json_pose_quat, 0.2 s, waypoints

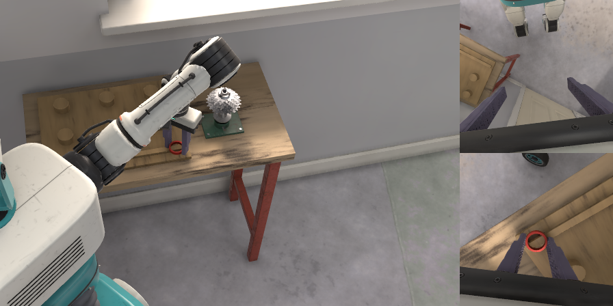R 129 -579 35, 0 0 -100, 98 21 0, 43. L 371 -37 394, 0 0 -100, 0 100 0, 128. Camera -546 211 1403, 32 -51 -80, -79 -61 7
{"right": {"position": [0.129, -0.579, 0.035], "rotation": [0.000, 0.627, 0.779, -0.001], "gripper": 0.043}, "left": {"position": [0.371, -0.037, 0.394], "rotation": [0.000, 0.000, 1.000, 0.000], "gripper": 0.128}}

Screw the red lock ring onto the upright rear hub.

{"right": {"position": [0.128, -0.581, 0.075], "gripper": 0.031}, "left": {"position": [0.371, -0.038, 0.394], "rotation": [0.000, -0.003, 1.000, 0.000]}}
